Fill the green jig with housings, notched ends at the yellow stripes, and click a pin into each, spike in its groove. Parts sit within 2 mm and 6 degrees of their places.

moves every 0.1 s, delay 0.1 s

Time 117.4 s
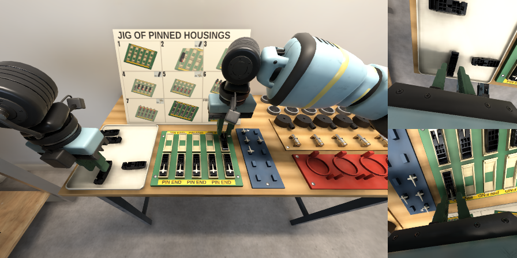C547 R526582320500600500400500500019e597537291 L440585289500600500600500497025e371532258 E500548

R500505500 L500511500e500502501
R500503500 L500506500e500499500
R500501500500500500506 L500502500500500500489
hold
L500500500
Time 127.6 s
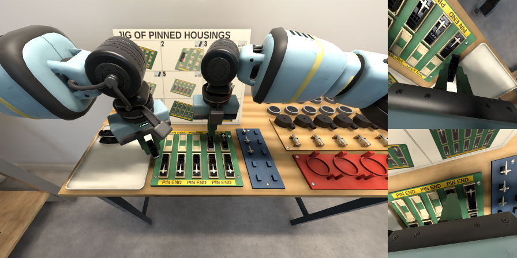C547 R518580320500600500600500500002e589529293 L476578303500600500411500455018e402531286 E500548

R544497495e541498484 L548502521500526500500
R554504494499499501500e548503479 L552504524501525500500
R555507494 L549507522501523499500
R542507495 L536507516501517499500
R525505497 L522505510500510500500
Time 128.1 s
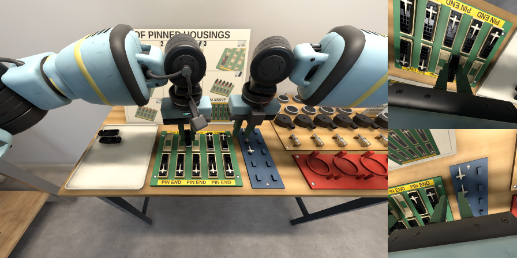C547 R543581317499600500600501500025e611530283 L500580314500600500400500495018e426532294 E500548

R510503499 L510503506500504500500
R503501500
hold
hold
R500505499 L500507500
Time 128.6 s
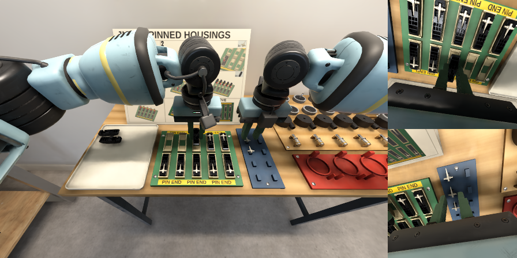C547 R546582317499600500600501501025e614531281 L503581315500600500400500499018e430533294 E500548

R500510499 L500514500
R500511500 L500515500
R500508500500501500500 L500510500
L500505500
R500501500500500500491 L500502500500499500510
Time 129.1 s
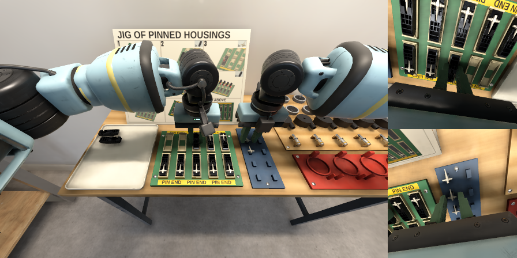C547 R546586316500600500600500500025e614533281 L503587315499600500400499499018e429536295 E500548

L500501500500500500507
hold
hold
R500499500 L500499500
R500494500 L500494500
R499488500500499500500 L498488500500499500500
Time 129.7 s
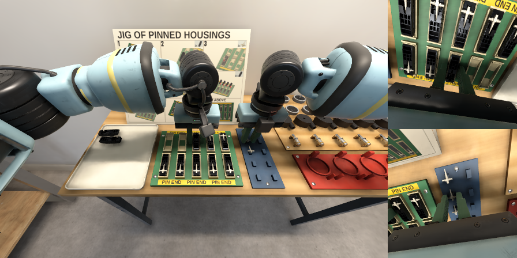C547 R546586316500600500600500500019e614533281 L503587315499600500400499499025e429536295 E500548

R497483501500494500500 L491484501500494500500
R494483501500487500500 L481484503500488500500
R489489501500476500500e491493505 L465490505500478500500
R483496501500465500500e487496508 L450496507500468500500
R480499502500459499500e484500510 L440499509500462500500e448496484
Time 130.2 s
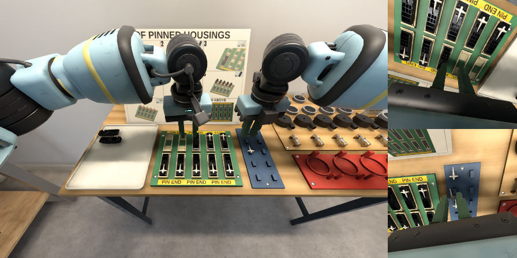C547 R543579317499600500598501520019e611530282 L494581316500600500402500480025e422533293 E500548

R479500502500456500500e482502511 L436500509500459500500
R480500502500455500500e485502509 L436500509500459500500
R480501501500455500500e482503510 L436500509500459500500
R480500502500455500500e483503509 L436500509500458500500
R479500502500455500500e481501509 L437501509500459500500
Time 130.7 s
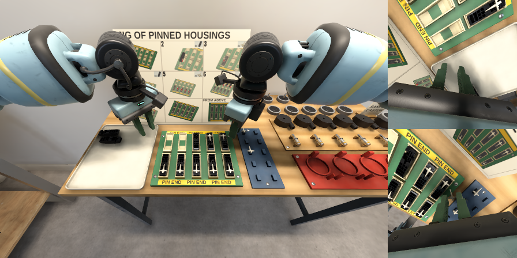C547 R532579317500600500554500584019e602530288 L461580320500600500441500419025e395532282 E500548

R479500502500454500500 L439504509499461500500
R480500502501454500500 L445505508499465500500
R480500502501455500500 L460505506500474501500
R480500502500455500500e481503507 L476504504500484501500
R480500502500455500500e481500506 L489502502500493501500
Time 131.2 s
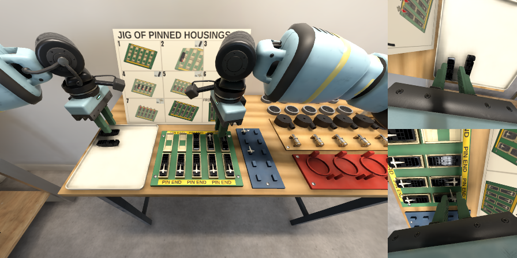C547 R521579319500600500473500596019e593532292 L431582324500600500504500400025e379535268 E500548

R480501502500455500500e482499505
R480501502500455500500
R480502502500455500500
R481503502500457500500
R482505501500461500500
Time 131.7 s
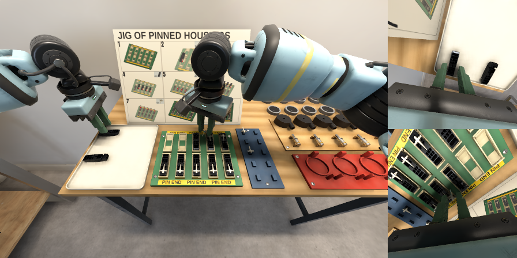C547 R510579320500600500410500544019e582533295 L428583324499600500510500401025e378535267 E500548

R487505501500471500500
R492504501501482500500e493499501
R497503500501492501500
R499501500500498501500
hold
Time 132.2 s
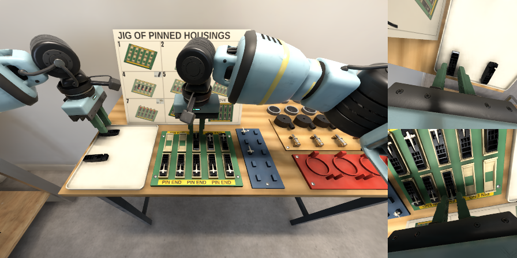C547 R504582320500600501400500500019e577535296 L428583324499600500510500400025e378535268 E500548

hold
R500503500 L505507500
R501506500500501500500 L509513501
R501507500 L507514501500499500500
R501505500 L503511501
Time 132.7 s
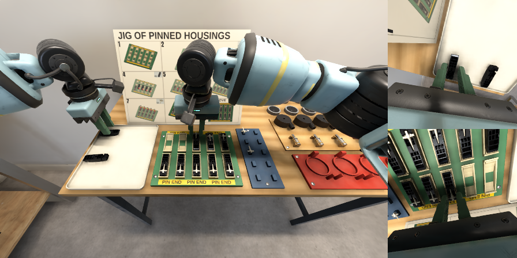C547 R505583320500600500400500500019e577536296 L430586324499600500510500400025e379536269 E500548

R500503500 L500507500
R500501500500500500506 L500502500500500499489
L500500500
hold
hold
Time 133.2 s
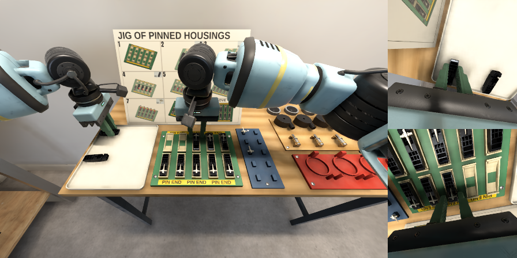C547 R505584320500600500400500500025e577536296 L431589325500600500511500401018e379537269 E500548

L500499500
R500497500 L500492500500500500495
R500494500500500500475 L500483500500501500500
R500494500 L502477499500503500500
R500498500 L504477499500507501500
L507485499500513501500
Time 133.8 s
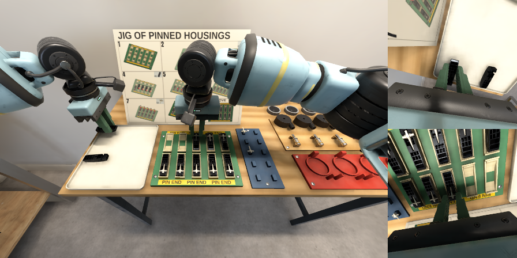C547 R505583320500600500400500500009e577536296 L431583325500600500509500400017e379535269 E500548

R500502500 L511494498500519500500e505493504
R500504500 L513499497500522500500
R500507500 L513500497500523500500
R500509500 L513501497500524500500
R500509500 L514500497500524500500
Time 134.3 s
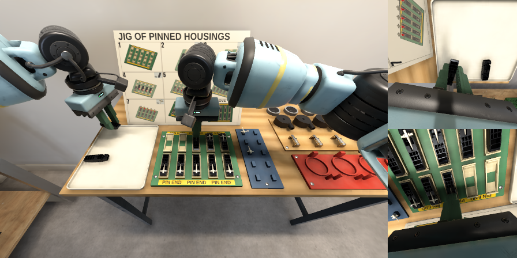C547 R505585320500600500400500500000e577537296 L437579324500600500475500403017e382533272 E500548

R500510500 L517500496500523500500
R500508500 L522500496500523500500
R500503500 L530501495500524500500
R501497500 L536501493500524500500
R505489499 L540500491500524500500e522496516
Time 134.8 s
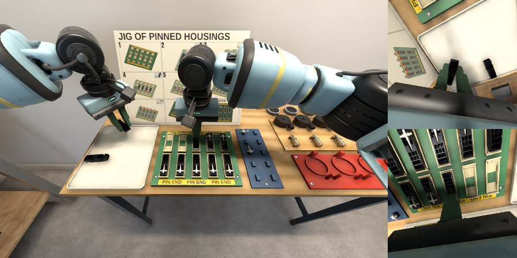C547 R505585320500600500400500500000e577537296 L448579321500600500436500423017e387534276 E500548

R511483496500500500525 L542499490500524499500e524495516
R526487491 L542499490500524500500
R541495487e540495490 L542500491500523500500
R553500483 L543502491499523500500
R558501480500499500500 L543502490499524500500
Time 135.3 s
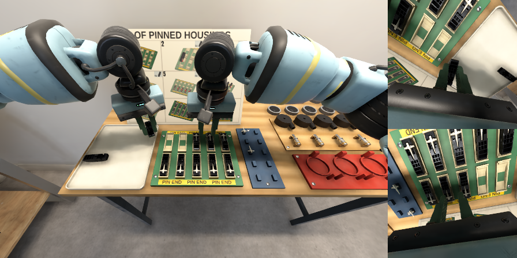C547 R515579317500600500400500500025e588534294 L470578317500600500409500459017e401531285 E500548

R558504480 L540504491500523500500
R553506482 L536506492501520499500
R538507487e534502478 L526507494500514499500
R523506492e521500485 L515506496500509500500
R510502496e510502493 L506503499
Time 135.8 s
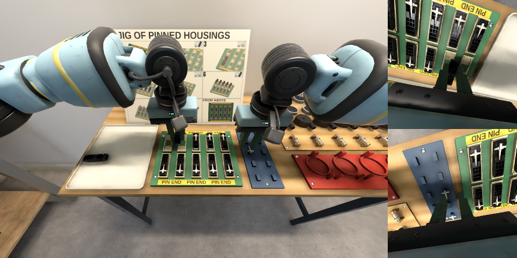C547 R543581308499600501400499500025e614537281 L490581313500600500400500496017e416533292 E500548

R503501499e503501498 L502501500
Re498499501
hold
R500501500 L500502500
R500506500 L500507500
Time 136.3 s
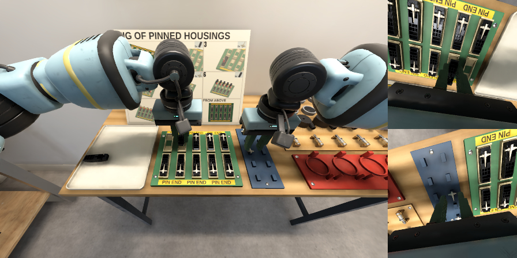C547 R546582307500600500400500500025e617537280 L492582312500600500400500499017e418534292 E500548

R500510500 L500512500
R500511500 L500513500500499500500
R500509500 L500511500
L500506500
R501501500500501500491 L500502500500500500510
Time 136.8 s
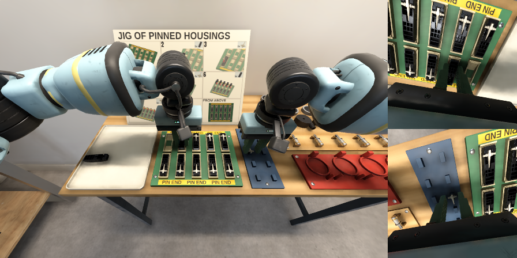C547 R546586307500600500400500500025e617539280 L492587312500600500400500498017e418536293 E500548

L500501500500500500507
hold
hold
R500499500 L500499500
R500494500 L500494500
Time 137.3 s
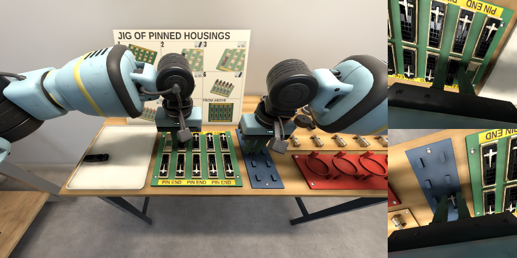C547 R546587307500600500400500500019e617539280 L492587312500600500400500498024e418537293 E500548

R499488501 L499488500
R496483501500506500500 L493484499500495500500
R492483502500513500500 L484484497500488500500
R485488504500524500500 L470490495500477500500e471493490
R480495506500535500500 L457496493500468500500e461495485
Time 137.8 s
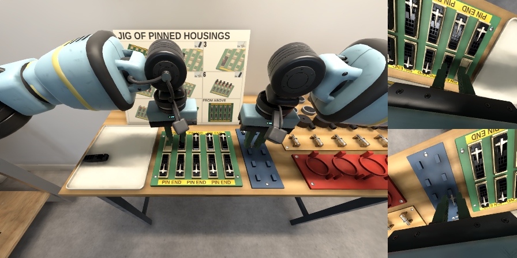C547 R543580307500600501401500514019e615536281 L487581311500600500401500486024e415534291 E500548

R476500506499541500500e479493513 L449500491499462500500e452498479
R475500506500544500500e477492513 L446500490499460500500e450500474
R474500507500545500500e477493513 L446499490500459500500e452499469
R474501507500545500500 L446500490500459500500
R474500507500545500500 L445501490500459500500
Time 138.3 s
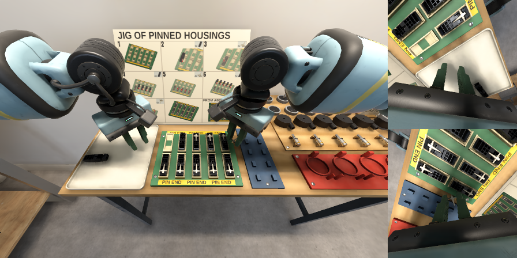C547 R529579311500600500446500584019e602532288 L457580305500600501441501419024e386532275 E500548

R474500507501545500500 L445502490499459500500
R474500507501545500500e475493509 L448503491499461500500
R475500507500545500500e475493508 L454505492499464501500
R475500507500545500500e476495507 L466505494500474501500
R475500507500545500500e476495506 L479505496500484500500
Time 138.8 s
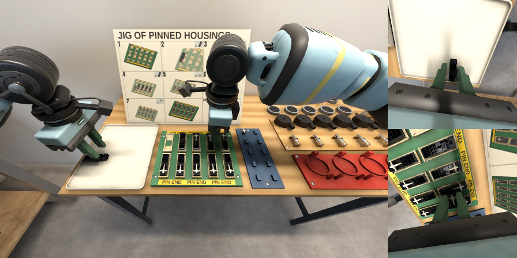C547 R515579315500600500526500596019e588530293 L432582300500600500503500400024e369535256 E500548

R474500507500545500500e475493505 L491503498500493500500
R474500507501545501500
R474501507501545501500
R475501507500545500500
R476503506500543500500e475496502
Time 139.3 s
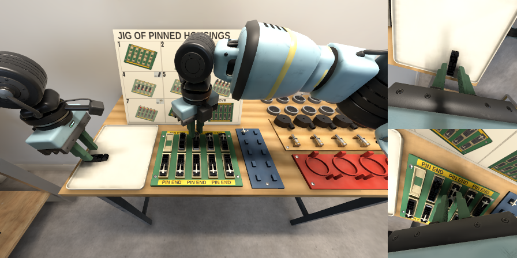C547 R502579318500600500585500552019e577528295 L429583300500600500509500400024e368536254 E500548

R478506505501539500500
R484505504501528500500
R490504503500517501500
R496502502500508501500
L500500500
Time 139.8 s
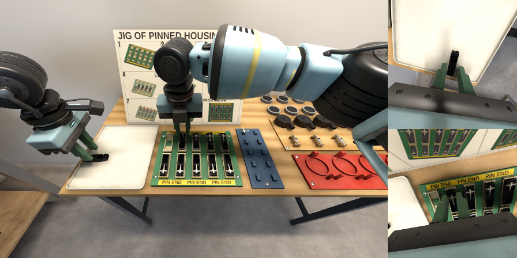C547 R494582320500600500600500502019e566528296 L429583300500600500509500400024e368536254 E500548

hold
R500500500500500500500
R500501500 L500501500
R499504499500501500500 L500507500500499500500
R499506498 L500513500
R499507499500501500500 L500514500
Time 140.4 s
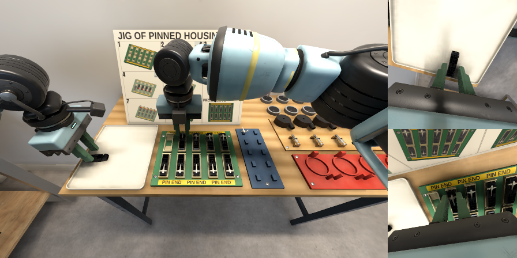C547 R493583320500600500600500500019e566528296 L429585300500600500510500400024e368536254 E500548

R500506500 L500511500
L500506500
R500500500500500500506 L500501500500500500489
hold
R500500500
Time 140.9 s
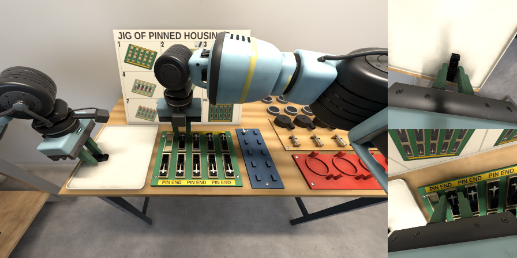C547 R493584320500600500600500499025e566530296 L429589300500600500510500400018e368538254 E500548

L500500501
R500500500 L500499501
R500497500 L500492500500500500495
R500494500500500500475 L500483500500499500500
R500494500 L501477500500497500500
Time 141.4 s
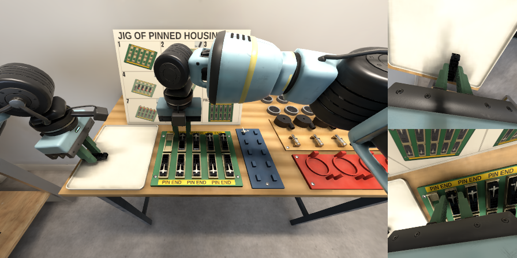C547 R493583320500600500600500499016e566529296 L429585300500600500511500401018e368537254 E500548

L503476500500495500500
R500501500 L506484501500490500500e504489506
R500502500 L509494502499485500500
R500504500 L510499503500482500500
R500507500 L510500503500481500500
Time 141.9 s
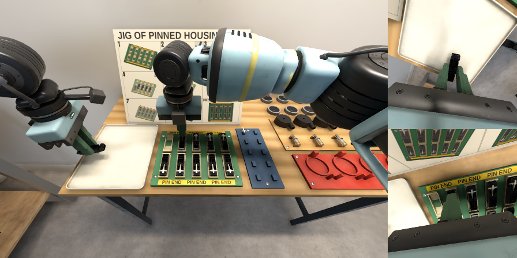C547 R493583320500600500600500499000e566529296 L432578301500600500528500404018e370533256 E500548

R500509499 L513501504500482500500
R500509500 L516501505500482500500
R500510500 L520500506500481500500
R500509500e499499500 L524500507500481500500
R500503500e499498500 L527501508500481500500
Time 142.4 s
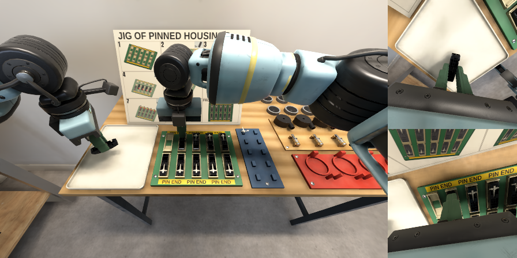C547 R493584320500600500600500499000e566530296 L441578303500600500560500420018e374532263 E500548

R501497500e500497500 L528501508500481500500e521492522
R505489501 L528500508500481500500
R511483502501500500525 L529499508500481500500
R525488503500500500500 L529500507500481500500
R540495505 L529500507500481500500
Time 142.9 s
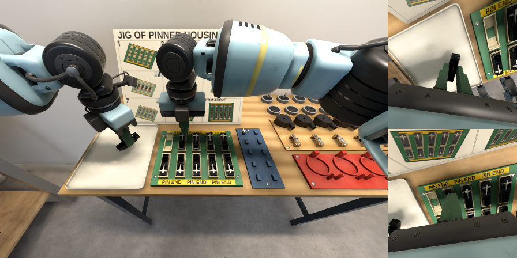C547 R497579320500600501600500500006e568526296 L456578308500600500584500445018e386529274 E500548

R552499507e547499493 L529500508500481499500
R557500507e549501490 L529500508500481499500
R558501507e549503487 L528500507501481500500
R559503507e547503484 L528502507500482500500
R557504507 L527504508500483500500
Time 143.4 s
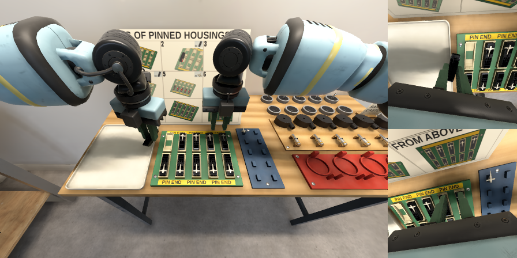C547 R525579324500600500600500500025e592527291 L471578312500600500598500478018e399527283 E500548

R551506506 L524507507500484500500
R537507505 L518507504500488500500
R522505503 L511505502500493500500
R509503501 L504503501501496500500
R503501500
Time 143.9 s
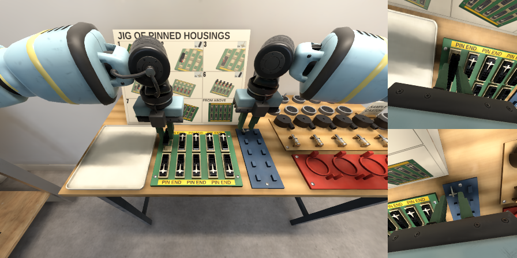C547 R546582327500600500600500500025e609530284 L481581315500600500600500500018e409527288 E500548

hold
hold
R499505500 L500507501
R499509499 L500514501499499500500
R499510499 L499515500
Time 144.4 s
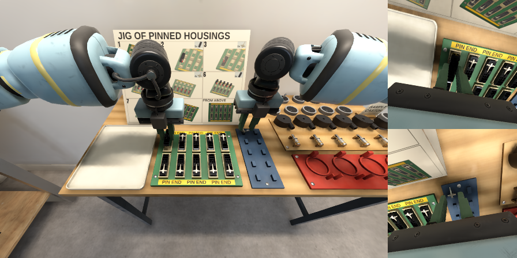C547 R546584327500600500600500500025e609531284 L481584315500600500600500501018e409528288 E500548

R499508500 L500511500
L500506499
R500501500500500500491 L500503500500500500510
L499501500500500500507
hold
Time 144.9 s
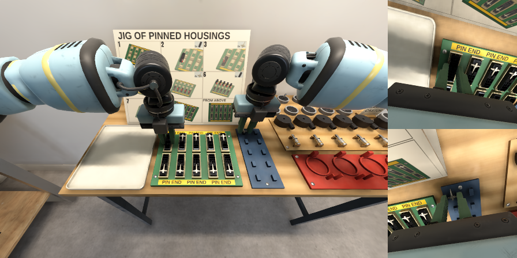C547 R545586326500600500600500500019e609532284 L481587315500600500600500502018e409530289 E500548

hold
hold
hold
R500499500 L501499500
R500494500 L501494500
R499488500500499500500 L499489500
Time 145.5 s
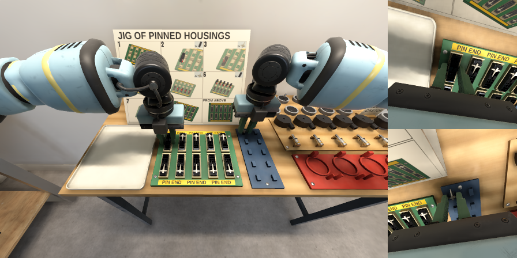C547 R546586326500600500600500500019e609532284 L481588315500600500600500502025e409530289 E500548

R496484500500494500500e496489501 L493483498
R491484499500487500500 L484479494
R483489498500476500500 L471477488e472486484
R475496497500465500500 L459478484
R470500497500458500500 L451479481
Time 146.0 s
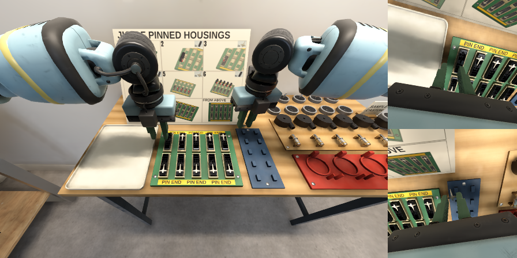C547 R542579326500600500598500519019e606528285 L474578312500600500600500502025e402525285 E500548

R468500497500456500500 L448479479500500500540
R469500497500455500500e476500511 L450479480500500500540
R469500497500455500500e475498510 L455481482499500500540
R469500497500455500500 L467486487499500501540
R468500497500455500500 L479490492500500501540
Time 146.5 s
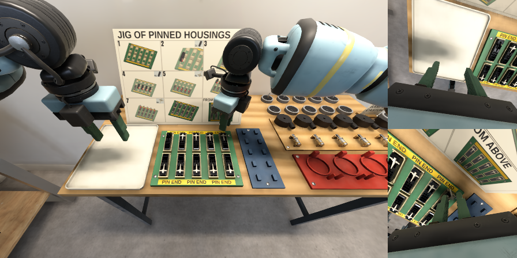C547 R525579324500600500554500584019e594529291 L448567301501600500600499502063e380524268 E500548

R469501497500455500500 L491496496499500501532
R469500497500455500500e473502507
R469500497500455500500e471498506 L500500501500500500500
R469500497500454500500
R468500497501454500500 L500500500
